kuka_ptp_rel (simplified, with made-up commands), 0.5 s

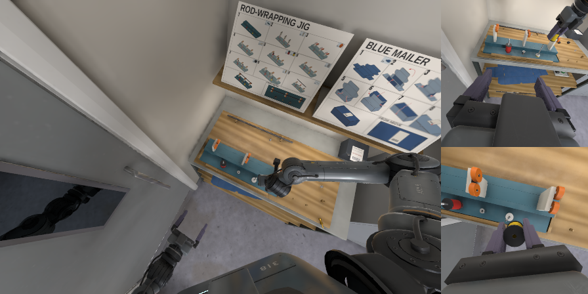R joints 31 62 -82 124 -49 -61 -31, 279 -269 163, 27 -11 -96, -36 -93 0, 36. L joints -52 31 -15 120 -16 4 -2, 201 104 201, 60 -68 -42, -75 -66 0, 94. Torso joints 649. Base. Camera 213 -17 956, 34 -11 -93, -31 -95 0

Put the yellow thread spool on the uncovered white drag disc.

R: PTP_REL {A1 -0.36, A2 -3.53, A3 -2.05, A4 -3.50, A5 5.07, A6 -1.09, A7 -5.17}
R: GRIP(30.0)
